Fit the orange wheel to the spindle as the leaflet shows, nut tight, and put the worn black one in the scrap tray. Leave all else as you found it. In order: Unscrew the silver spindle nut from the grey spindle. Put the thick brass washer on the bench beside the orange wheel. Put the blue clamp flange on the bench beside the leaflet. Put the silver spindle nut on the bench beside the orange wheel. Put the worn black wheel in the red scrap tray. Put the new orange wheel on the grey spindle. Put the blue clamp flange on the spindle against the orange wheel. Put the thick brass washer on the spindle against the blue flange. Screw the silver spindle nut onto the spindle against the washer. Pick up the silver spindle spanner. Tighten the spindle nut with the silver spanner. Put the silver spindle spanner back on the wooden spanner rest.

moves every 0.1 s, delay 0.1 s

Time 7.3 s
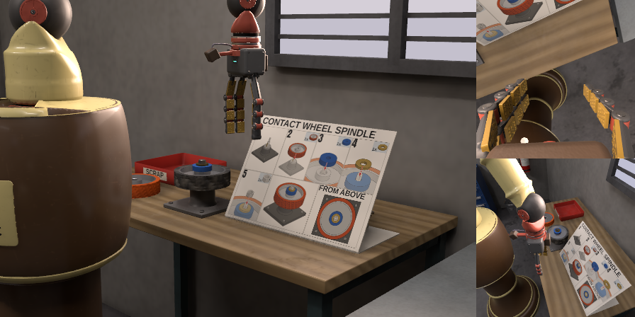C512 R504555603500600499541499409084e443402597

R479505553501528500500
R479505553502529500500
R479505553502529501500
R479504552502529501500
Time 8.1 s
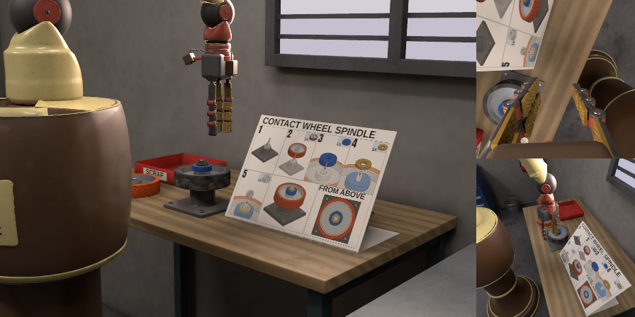C512 R487561649500600499458499409050e439404619

R480504553502529500500
R479504553501529500500
R480504553501528500500
R481506551502528500500
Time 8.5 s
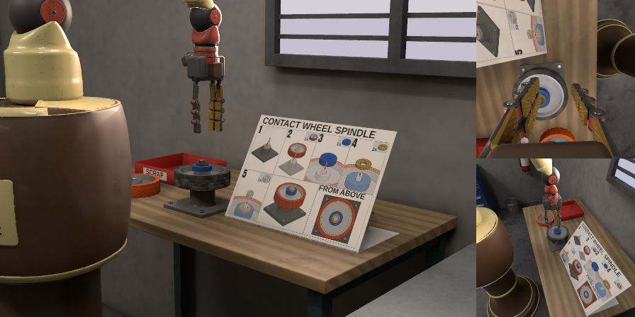C512 R479563672500600499424499435050e437406631

R484509542502526500500
R488512531501522500500
R493514517501516500500
R497514505502511501500
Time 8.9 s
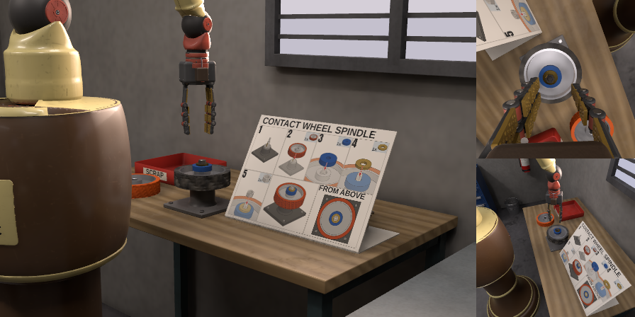C512 R473568688500600499406500465050e436411642

R500508499
R500502498501502500500
hold
hold
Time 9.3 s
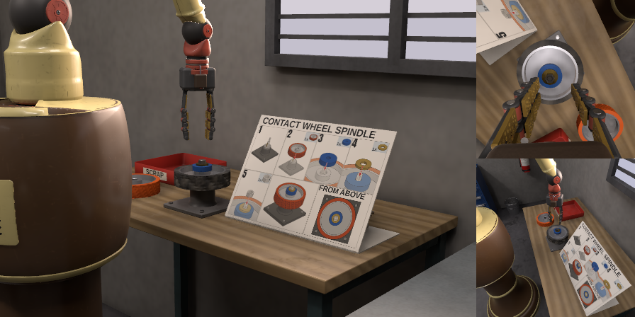C512 R473571689500600500404500472050e437414645

hold
hold
R500498499
R499497498
hold
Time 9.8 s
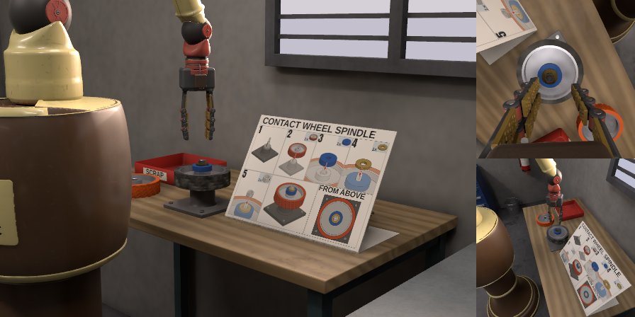C512 R473571689500600500404500472050e437414645

hold
hold
hold
R501504500500508500484
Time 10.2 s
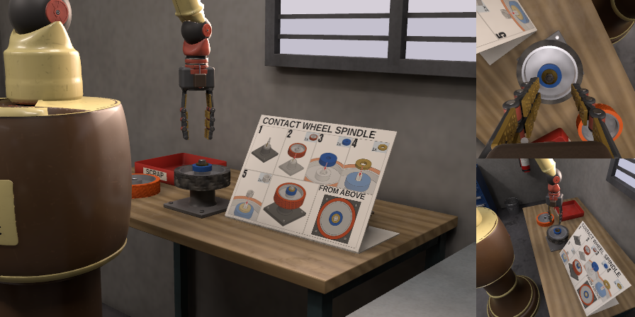C512 R473571689500600500404500472050e437414644

R503510500500516500500
R504515500500522500500
R505517501500525499500
R505518501500524499500
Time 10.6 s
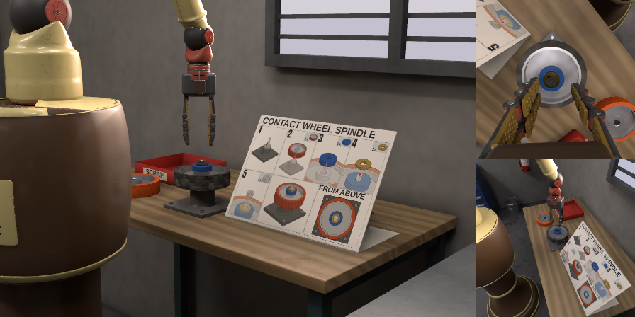C512 R474576689499600500400499497048e439417647

R504518500500521500500
R502516500500513500500
R500514498500505499500
R499511499501501499500
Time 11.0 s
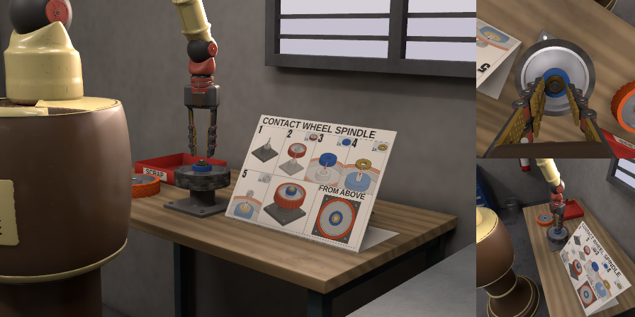C512 R476584690499600499402499522034e444423651

R498509499
R499504499
hold
hold
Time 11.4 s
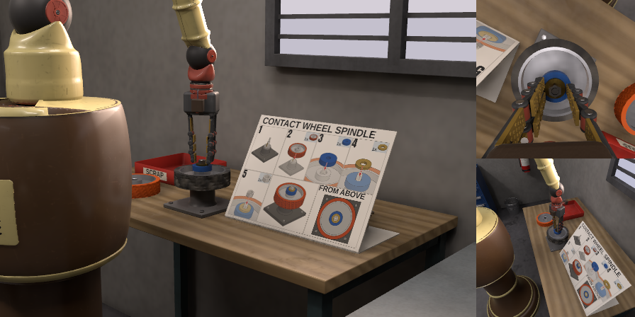C512 R476588689500600500403500523034e445426652

hold
R500499500
R500500500500500500478
hold
hold
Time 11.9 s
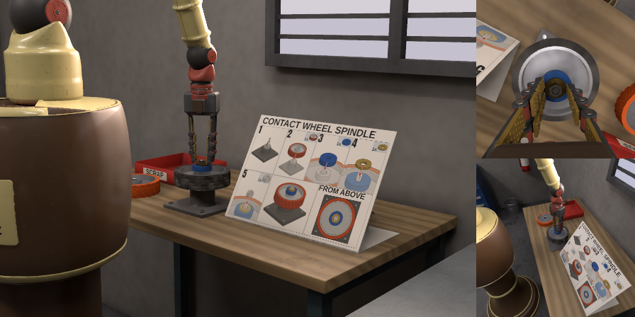C512 R476588690500600500403500523034e445426652

hold
hold
hold
hold
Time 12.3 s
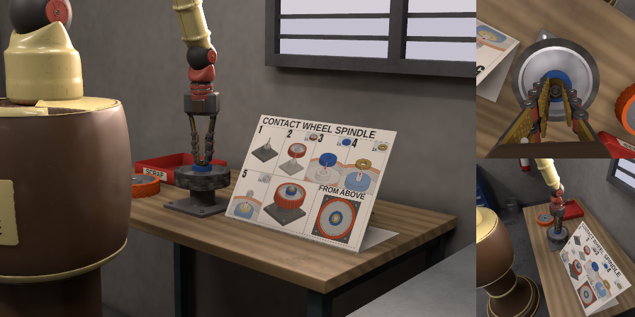C512 R476588690500600500403500523019e445426652

hold
hold
R499498499500500500490
hold
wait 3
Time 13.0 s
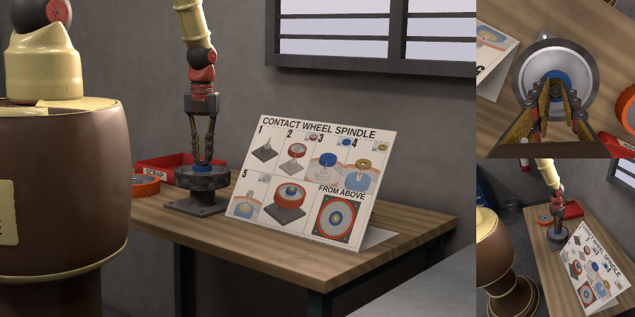C512 R476588690500600500403500523018e445426652

hold
R499498499500477500500
R499498499500455500500
R499498499500446500500
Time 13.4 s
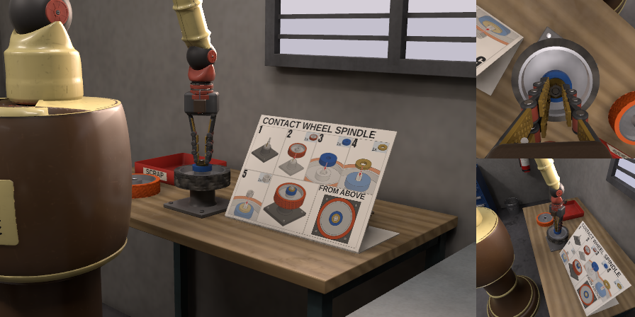C512 R476588690500600500400500500018e445426652

R499498499500445500500
R499498499500445500500
R499498499500445500500
R499498499500445501500
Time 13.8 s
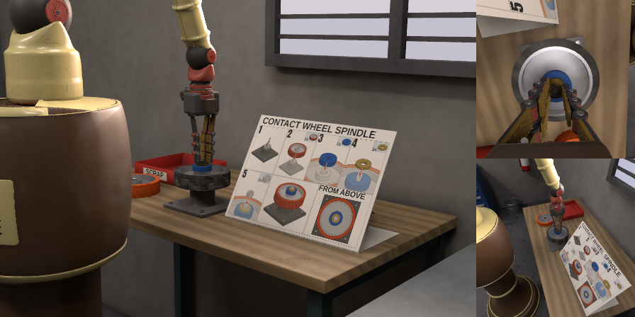C512 R476588690500600500431500428018e445426652

R499498499500445501500
R499498499500445501500
R499498500500445500500
R499498500500445500500
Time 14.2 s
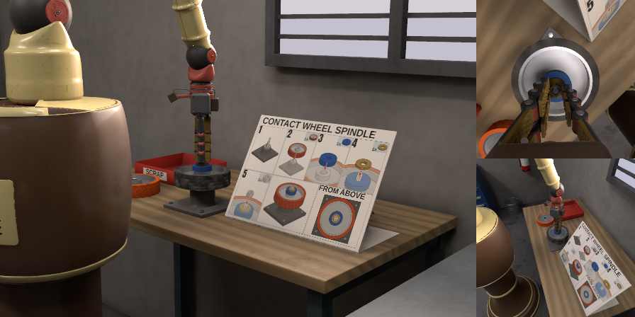C512 R476588689500600500505500400018e445426652

R499498500500445501500
R499498500500445501500
R499498500500445500500
R499498500501445500500
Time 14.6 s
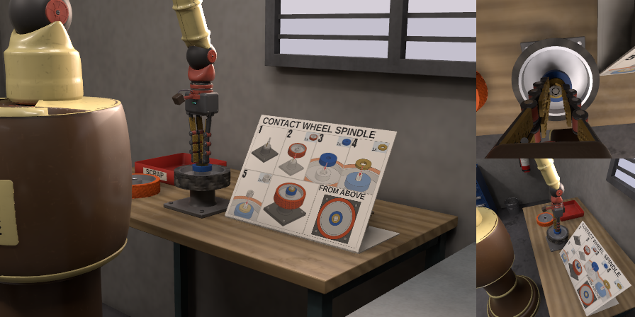C512 R476588689500600500576500435018e445426653

R499498500501445501500
R499498500500445501500
R499498500500445500500
R499498500501445500500
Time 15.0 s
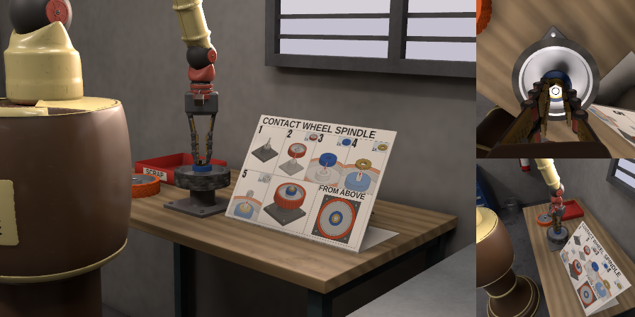C512 R476588689500600500599500510018e445426652

R499498500501445500500
R499498500501445500500
R499498500500444500500
R499498500500444500500
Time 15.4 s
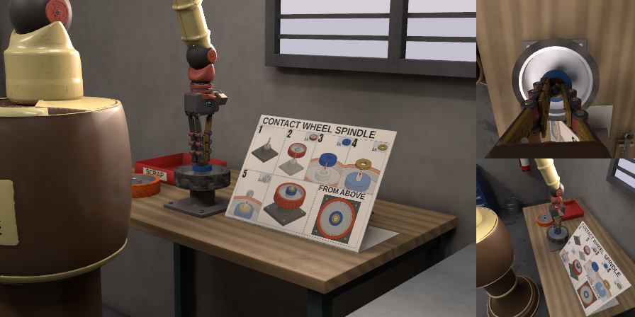C512 R476588689500600500561500580018e445426652

R499498500500445501500
R499498500500445501500
R499498500501449500500
R499498500501468500500
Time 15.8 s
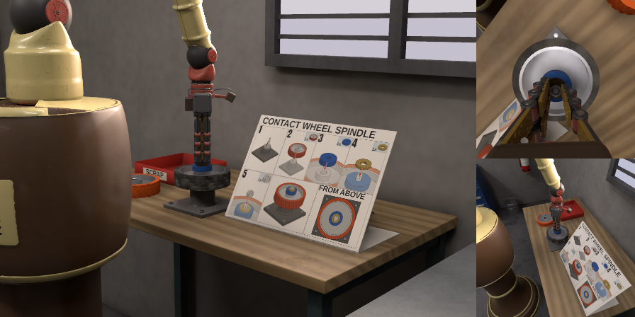C512 R476588689500600499484501599018e445426653

R499498500501488500500
hold
hold
R499498500500500500510
R499498500500500500509
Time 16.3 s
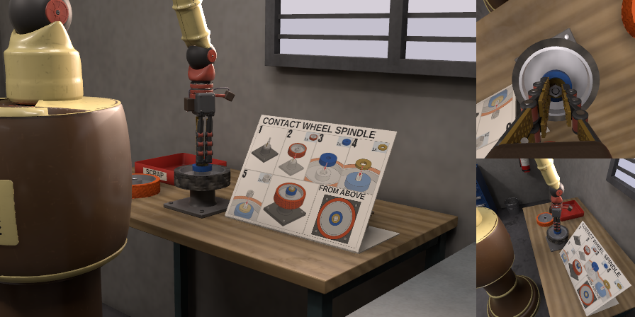C512 R476588689500600500465500594018e445426652

hold
hold
R498499498
hold
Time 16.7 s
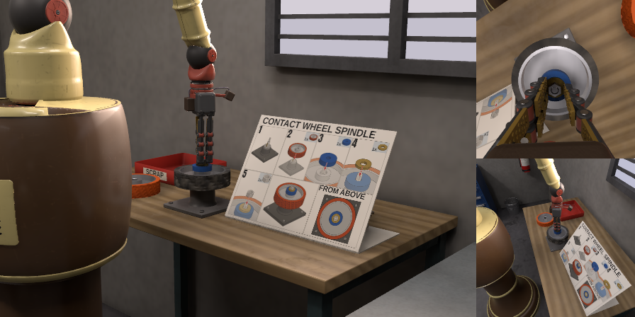C512 R476588690500600500465500594028e445426653

R499499499500504500500
R499498499500523500500
R499498499500543500500
R499499499500553500500
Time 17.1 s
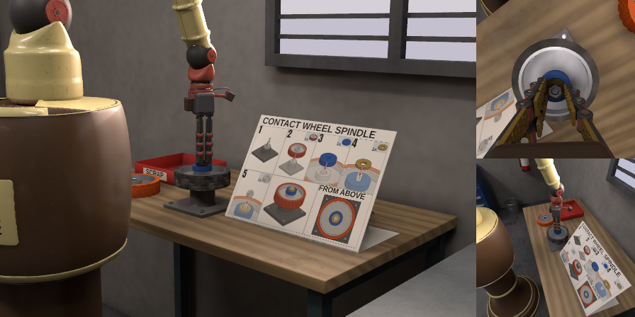C512 R476588690500600500478500598027e445426652

R500499499500554499500
R500498499500554499500
R499498499500555500500
R499498499500555500500
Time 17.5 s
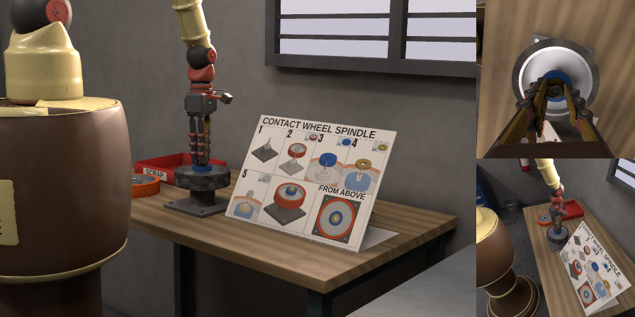C512 R476588690500600500553500585027e445426652

R499499500500554500500
R499498500500554500500
R499498499500554500500
R499498499500554499500
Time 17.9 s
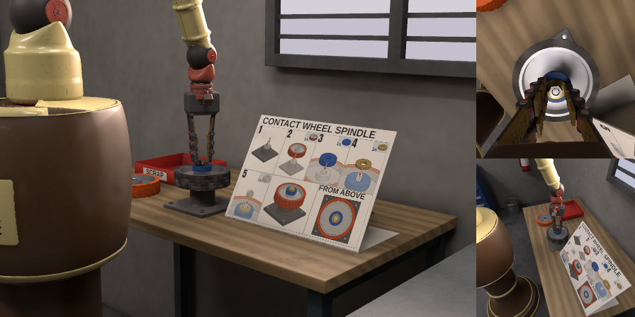C512 R476588690500600500598500520027e445426652

R499499499499555500500
R499499499500555500500
R500498499500554500500
R499498499500554500500
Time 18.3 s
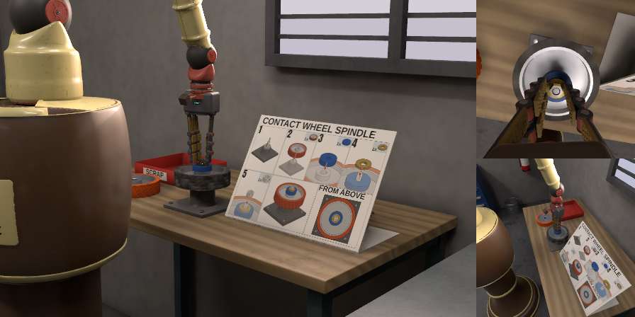C512 R476588690500600500582500443027e445426652

R500498500500555500500
R499499499500555500500
R499499499500554500500
R499498499499554500500
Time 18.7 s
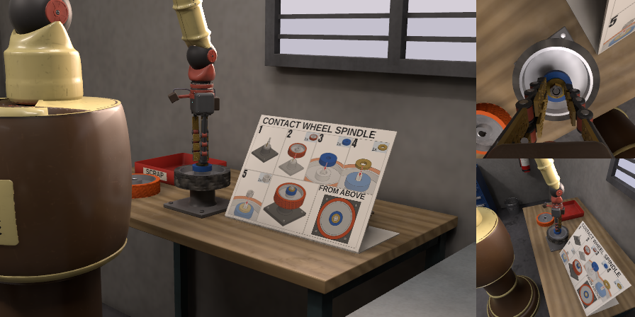C512 R476588690500600500515500401027e445426652

R499498499499554499500
R499498499500554499500
R499499499500555500500
R499498499500555500500
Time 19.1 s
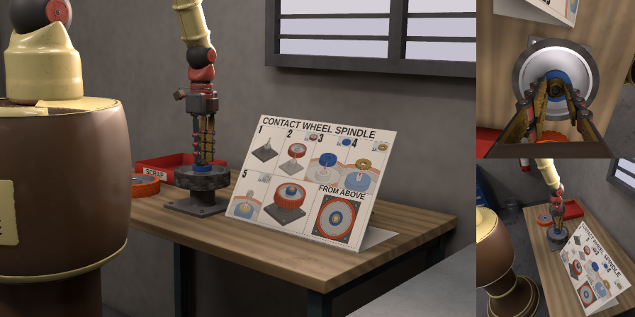C512 R476588690500600500440500420027e445426652

R499498499500554499500
R499499499500554499500
R499499500500551500500
R499498500500532500500
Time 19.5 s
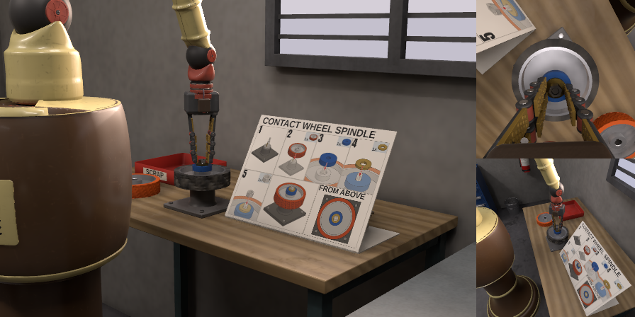C512 R476588689500600500401500488027e445426652

R500498499500512500500
hold
R499499499500500500485
hold
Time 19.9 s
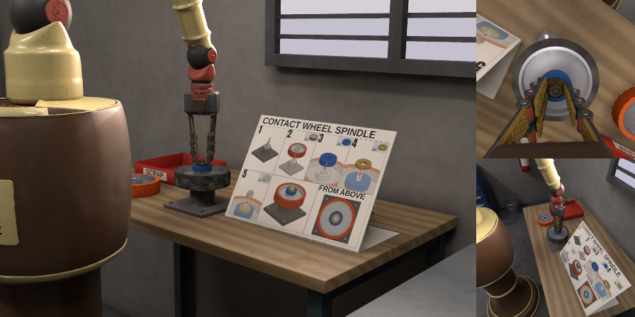C512 R476588690500600500401500517028e445426652

hold
hold
hold
hold
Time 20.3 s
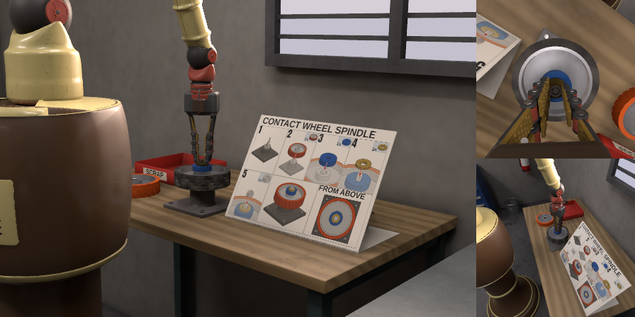C512 R476588690500600500401500517019e445426652

hold
hold
R499498499500496500490
R499498499500477500500
R499498499501457500500
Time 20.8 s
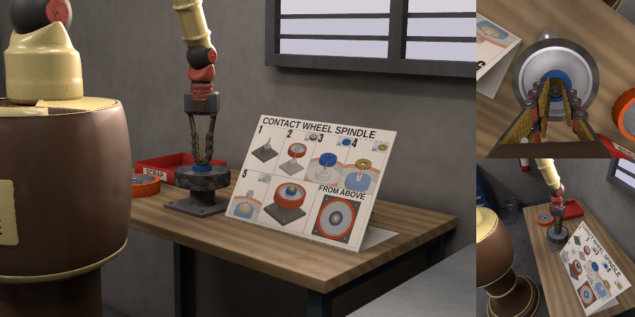C512 R476588690500600500401500515019e445426652

R499498499501448500500
R499498499500446500500
R499498499500446500500
R499498499500446501500
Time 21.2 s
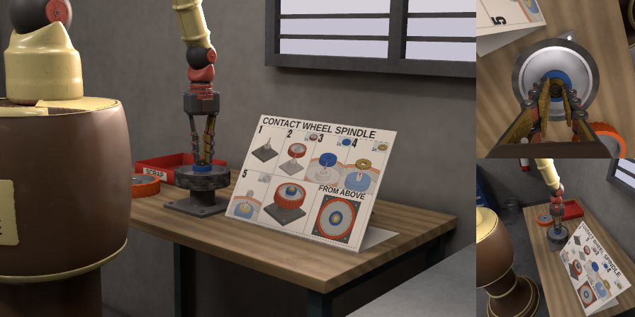C512 R476588690500600500415500448018e445426652

R499498499500445501500
R499498499500445500500
R499498500500446500500
R499498500500446501500
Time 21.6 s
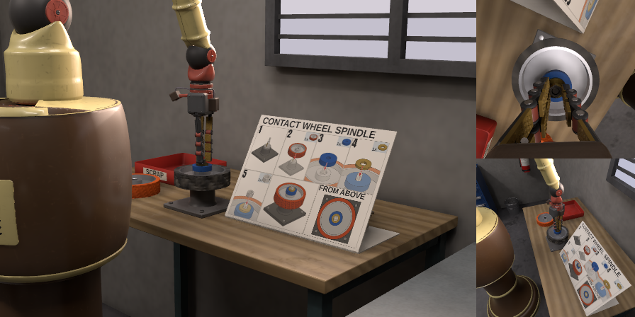C512 R476588689500600500479500402018e445426652

R499498500500445501500
R499498500500445500500
R499498500500446500500
R499498500500446501500
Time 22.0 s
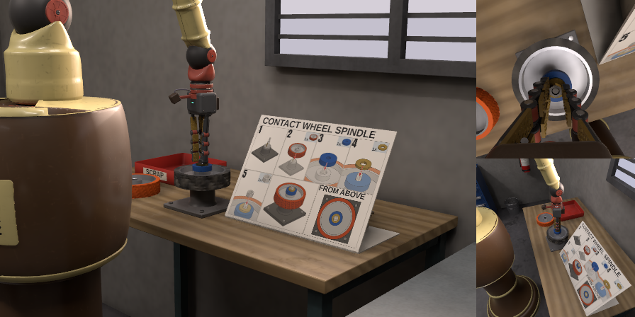C512 R476588689500600500556500417018e445426652

R499498500500446501500
R499498500501445500500
R499498500501445500500
R499498500500446500500
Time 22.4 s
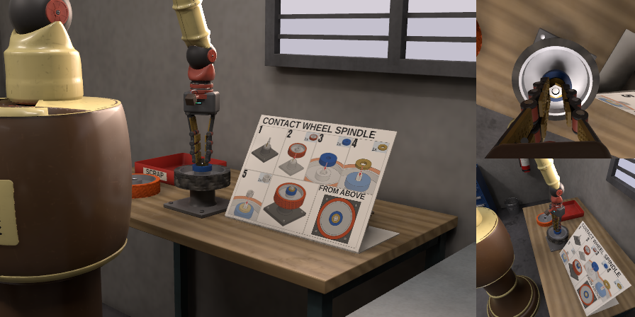C512 R476588689500600500599500483018e445426652

R499498500500446500500
R499498500500445501500
R499498500500445501500
R499498500501446501500
